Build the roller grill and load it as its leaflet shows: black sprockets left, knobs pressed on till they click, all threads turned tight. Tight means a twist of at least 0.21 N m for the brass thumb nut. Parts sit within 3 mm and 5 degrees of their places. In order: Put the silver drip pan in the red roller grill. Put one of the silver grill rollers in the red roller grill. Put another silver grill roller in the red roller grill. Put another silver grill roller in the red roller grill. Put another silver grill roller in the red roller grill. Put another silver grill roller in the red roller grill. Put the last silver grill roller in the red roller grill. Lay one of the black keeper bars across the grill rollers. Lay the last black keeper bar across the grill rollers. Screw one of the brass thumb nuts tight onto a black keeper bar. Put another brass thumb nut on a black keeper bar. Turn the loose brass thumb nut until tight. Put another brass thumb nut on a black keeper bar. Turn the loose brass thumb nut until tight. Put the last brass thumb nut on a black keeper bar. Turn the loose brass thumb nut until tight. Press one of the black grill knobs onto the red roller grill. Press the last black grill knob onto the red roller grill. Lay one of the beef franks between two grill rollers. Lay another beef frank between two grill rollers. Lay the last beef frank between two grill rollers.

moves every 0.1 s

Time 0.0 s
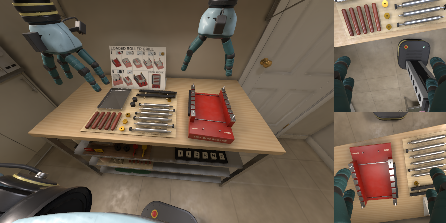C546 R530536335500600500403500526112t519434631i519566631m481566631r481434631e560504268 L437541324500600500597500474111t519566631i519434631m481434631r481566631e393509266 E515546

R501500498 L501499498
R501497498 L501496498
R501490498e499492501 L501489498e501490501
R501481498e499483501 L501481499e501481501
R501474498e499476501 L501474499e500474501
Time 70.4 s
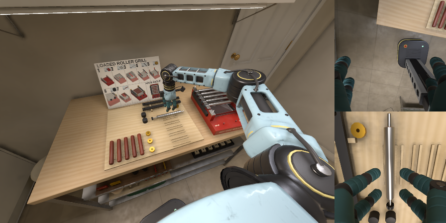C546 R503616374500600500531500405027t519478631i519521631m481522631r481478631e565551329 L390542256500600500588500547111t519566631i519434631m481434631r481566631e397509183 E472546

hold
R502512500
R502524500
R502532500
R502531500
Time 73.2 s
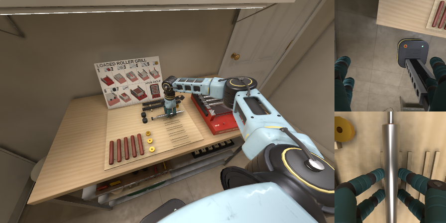C546 R504632375500600500531500405016t519485630i519518631m481518631r481485631e563557330 L390542256500600500588500547111t519566631i519434631m481434631r481566631e397509183 E472546

R502475499t500509497r500514494
R507459499501500501500
R514448498502501501500
R529443497504501502500e534476490
R545444496506502502500
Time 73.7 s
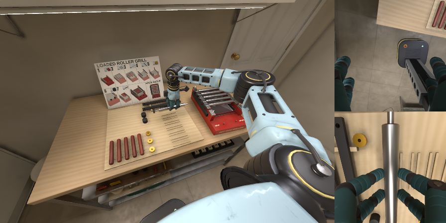C546 R510613375498600504530504405017t519485630i519518631m481518631r481485631e570551328 L390542256500600500588500547111t519566631i519434631m481434631r481566631e398509183 E472546

R560452495508502502500
R568460495509502503500
R574469495509502503500
R576475495510502503500
R578481494510502502500
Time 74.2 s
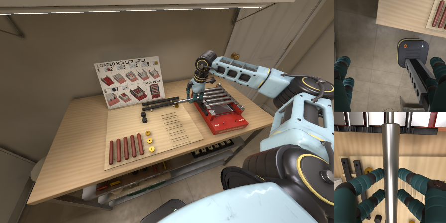C546 R539598373494598519527520406017t519485630i519518631m481518631r481485631e596548313 L390541256500600500588500547111t519566631i519434631m481434631r481566631e397509183 E472546

R579485494511502502500
R580490494511502502500
R580494494511502503500
R578500494511503503500
R573505494511503502500e520515446
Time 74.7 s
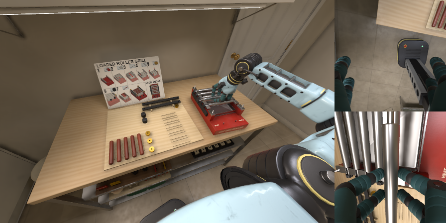C546 R573595372490593535523536410017t519485630i519518631m481518631r481485631e613554288 L390541256500600500588500547111t519566631i519434631m481434631r481566631e397509183 E472546

R557511495509502501500e513515457
R539514495506501501500
R520511497503501500500
hold
R502501499
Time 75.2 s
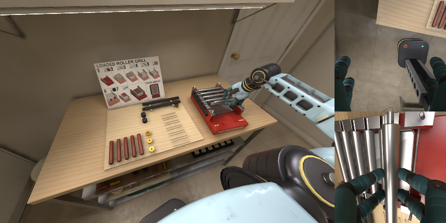C546 R586599371490590542521543412017t519485630i519518631m481518631r481485631e616558276 L390541256500600500588500547111t519566631i519434631m481434631r481566631e397509184 E472546

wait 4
R499498498
hold
hold
hold
R499510499
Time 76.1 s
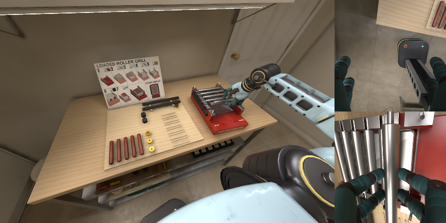C546 R586599371490590542521543412017t519485630i519518631m481518631r481485631e616558276 L390541256500600500588500547111t519566631i519434631m481434631r481566631e397509184 E472546

R499521500501499501500
R499527500
R500524499
R500521498
R500517498
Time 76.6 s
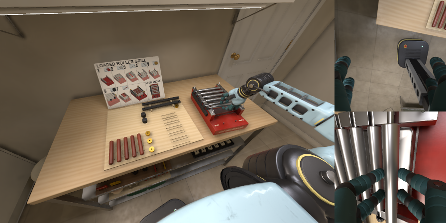C546 R585609371489590542521543412017t519485630i519518631m481518631r481485631e617558276 L390541256500600500588500547111t519566631i519434631m481434631r481566631e397509183 E472546

R500512498
hold
hold
hold
Rt500504499i500492497m500491497r500507497
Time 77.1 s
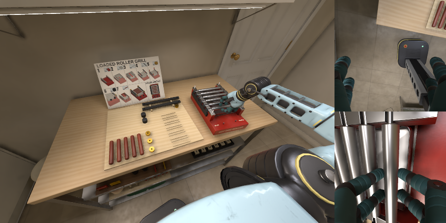C546 R586612371489590542521544413017t519485630i519517630m481517631r481485631e617558276 L390541256500600500588500547111t519566631i519434631m481434631r481566631e397509184 E472546

R500500499t500501500i500501500m500501500r500501500
Rt500498500i500502500m500502500r500498500
R500498498t500496500i500504500m500504500r500496500
R501490494m500503500e501503494
R501481491i500502500m500502500e501504492
R494471490t500498500r500497500e501504493
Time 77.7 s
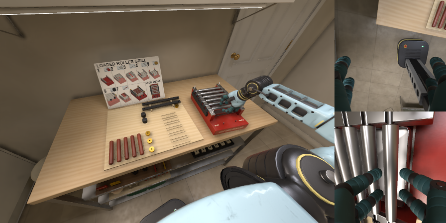C546 R586610370489590542521543412025t519481631i519521631m481522631r481481631e617558274 L390541256500600500588500547111t519566631i519434631m481434631r481566631e397509183 E472546

R483466491t500498500
R464468497t500498500
R447474503
R435483508r500499500
R430491509
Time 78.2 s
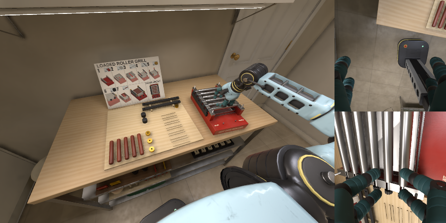C546 R570598370489590542521544412027t519478631i519522631m481522631r481479631e615556282 L390542256500600500588500547111t519566631i519434631m481434631r481566631e397509184 E472546

R430501510
R432510509
R440522509501500501500
R450531507
R466533505
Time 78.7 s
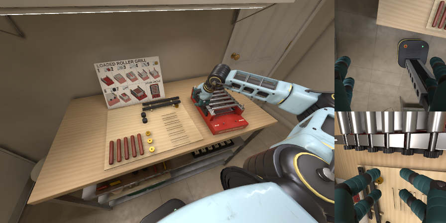C546 R542603374490590542521544412027t519478631i519522631m481522631r481478631e606552301 L390542256500600500588500547111t519566631i519434631m481434631r481566631e397509183 E472546

R482530502
R494519500
hold
hold
R501500499
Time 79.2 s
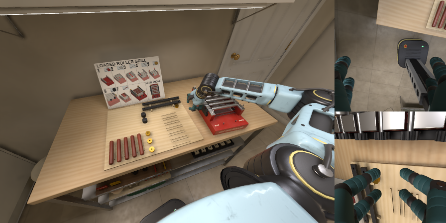C546 R538611375489590543521544413027t519478631i519522631m481522631r481478631e604552305 L390542256500600500588500547111t519566631i519434631m481434631r481566631e397509183 E472546

R500500499
B501499501
B505493511
B513483529
B521473545
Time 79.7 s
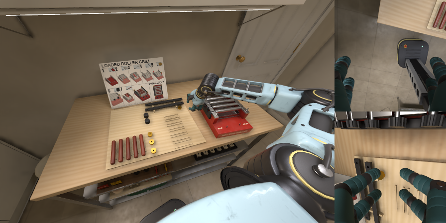C545 R538611376489589543521545413027t519478631i519522631m481522631r481478631e605553303 L390542257500600500588499547111t519566631i519434631m481434631r481566631e396509186 E472546

B524469552
B522471548
B515479534
hold
hold
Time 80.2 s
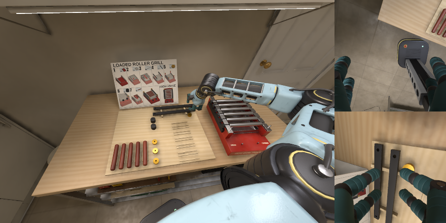C546 R537612374489590542521544412027t519478631i519522631m481522631r481478631e603552303 L389541255500600499588500547111t519566631i519434631m481434631r481566631e396509181 E472546

hold
hold
hold
hold
hold
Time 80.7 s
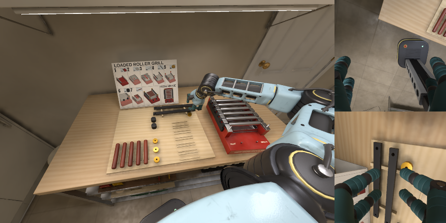C546 R537612375489590542521544413027t519478631i519522631m481522631r481478631e603552304 L390542256500600500588500547111t519566631i519434631m481434631r481566631e397509183 E472546

hold
hold
hold
hold
hold
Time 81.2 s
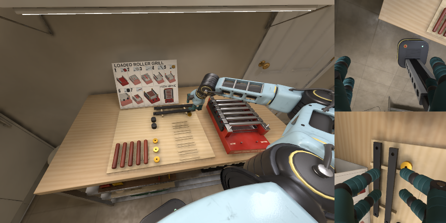C546 R538611375489590543521544413027t519478631i519522631m481522631r481478631e604552305 L390542256500600500588500547111t519566631i519434631m481434631r481566631e397509183 E472546

R491501501496501499500m500499500r500501500
R480501502492502498500t500503499i500496499m500496499r500504499
R463502504485504496500t500499500i500501500m500501500r500501500
R451504506480505495500t500503499i500496499m500496499r500505499
R442505507477506495500t500499501i500501501m500501501r500499501
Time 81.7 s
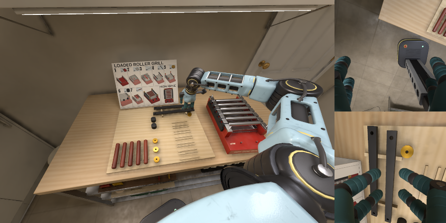C546 R525613377495597526518526405024t519480630i519520630m481520630r481481630e593551316 L390542256500600500588500547111t519566631i519434631m481434631r481566631e397509183 E472546

R442504507476506495500
R451503505480505496500
R464501502485504498500
R480501500491502499500r500499500
R492500499496501500500
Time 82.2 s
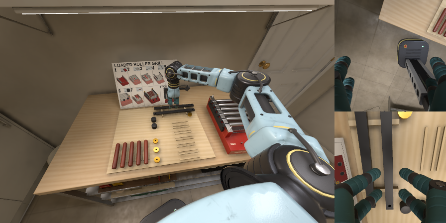C546 R508615378500600500513500401027t519479631i519521631m481521631r481479631e568551329 L390542256500600500588500547111t519566631i519434631m481434631r481566631e398509183 E472546

hold
hold
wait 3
R501500500
R502500500
hold
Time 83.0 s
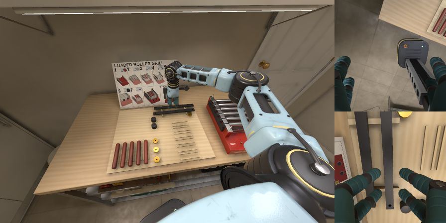C546 R508615378500600500512500401027t519479631i519521631m481521631r481479631e567552329 L390542256500600500588500547111t519566631i519434631m481434631r481566631e397509183 E472546

hold
hold
R499511500500499500500
R497523502500498500500
R497531502
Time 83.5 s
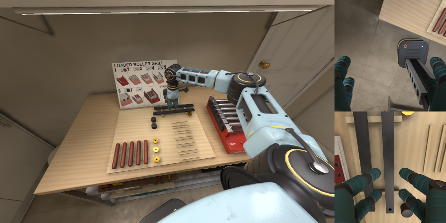C546 R508619379500600500514500401027t519479631i519521631m481521631r481479631e566553329 L390542256500600500588500547111t519566631i519434631m481434631r481566631e397509183 E472546

R499531501
R500527500501500500500
R501523499
R501515498
R501507499
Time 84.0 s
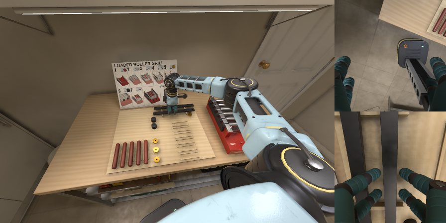C546 R507630379500600500514500401027t519479631i519521631m481521631r481479631e563557329 L390542256500600500588500547111t519566631i519434631m481434631r481566631e397509183 E472546

hold
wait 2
Rt500506500i500495500m500494500r500506500
hold
Rt500506500i500495500r500506500
Rt500501500i500495500m500499500r500506500
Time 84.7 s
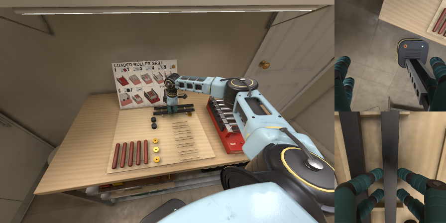C546 R507630379500600500514500401019t519483632i519518632m481518632r481483632e564558329 L390542256500600500588500547111t519566631i519434631m481434631r481566631e397509183 E472546

Rt500504498i500494498m500493498r500506498
Rt500510496i500485494m500484494r500515494
Rt500515493i500478489m500476489r500522489
Rt500515493i500477489m500476488r500523489
R500493499t500515494r500522489
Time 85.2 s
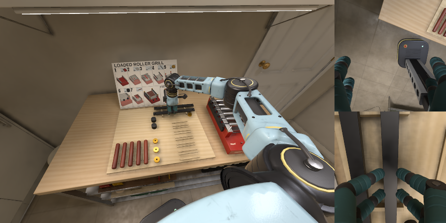C546 R507630379500600500514500401015t519485630i519516631m481516631r481485631e564558329 L390542256500600500588500547111t519566631i519434631m481434631r481566631e397509183 E472546

R500481499e500491501
R508469496500495500500m500477489e510484499
R522460491500485500500
R540459484500474500500
R555461479500463500500
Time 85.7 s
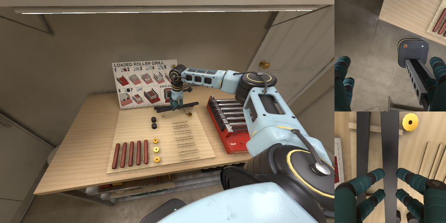C546 R516616376500600501533501406015t519485630i519516631m481516631r481485631e572552327 L390541256500600500588500547111t519566631i519434631m481434631r481566631e398509183 E472546

R566465475499456500500
R571469474499452500500
R572472473499451499500
R572474473499451499500
R572475472499451499500
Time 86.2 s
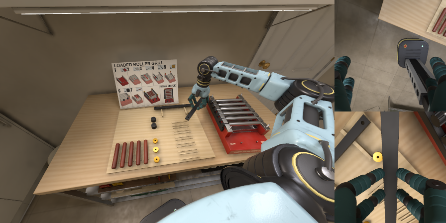C546 R545604365499600501586501449015t519485630i519516631m481516631r481485631e597550312 L390541256500600500588500547111t519566631i519434631m481434631r481566631e397509183 E472546

R571477473499450499500
R563480475499454499500
R550484480499462499500
R533490487499474499500
R517495493499486499500
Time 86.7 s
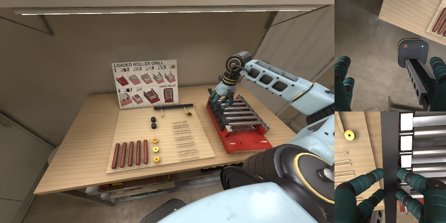C546 R567597357499600501600501504015t519485630i519516631m481516631r481485631e610552295 L390541256500600500588500547111t519566631i519434631m481434631r481566631e397509184 E472546

hold
hold
hold
hold
hold
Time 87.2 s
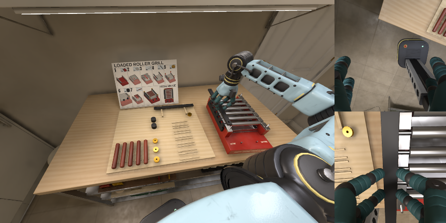C546 R568597357500600500600500506015t519485630i519516631m481516631r481485631e611552294 L390541256500600500588500547111t519566631i519434631m481434631r481566631e397509183 E472546

R511502500
R520506501
R522511501
R516515500500499499500
R508514500
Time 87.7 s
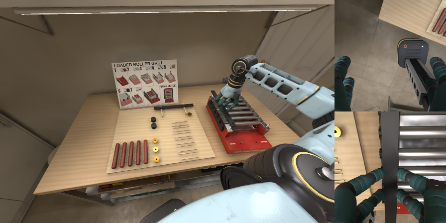C546 R575601357500600500600500507015t519485630i519516631m481516631r481485631e612553291 L390541256500600500588500547111t519566631i519434631m481434631r481566631e397509183 E472546

R503512499
R501510499501500500500t500513495
R500508498
R500505499
hold
